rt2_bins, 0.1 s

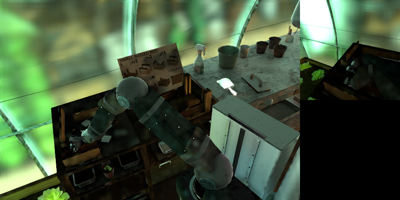R 371 -586 84, 55 -11 -83, -22 -98 -2, 7, tips 15 37 124, 25 58 126, 7 60 125. Base. Camera 402 252 908, -40 -68 -62, -82 57 -10

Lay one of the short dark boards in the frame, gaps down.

0 127 127 145 128 128 128 255 128 128 128 128 128 128 128 128 128 128 128 128
